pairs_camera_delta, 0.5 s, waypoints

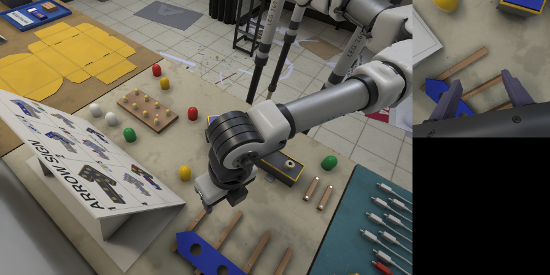R 35 137 493, -2 60 80, 84 -42 34, 63. Base. Camera 548, 4 -60 -80

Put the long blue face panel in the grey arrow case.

position x=-9 y=+98 z=-62 rotation rx=+0.1 ry=-10.5 rz=-14.1
